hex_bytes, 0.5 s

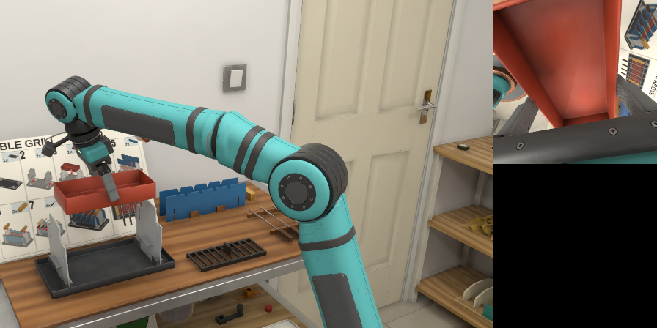R -301 518 1204, 25 95 16, -54 0 84, 102. Camera 742, 2 35 94, 100 -6 0

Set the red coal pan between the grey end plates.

8378038788008008002AB
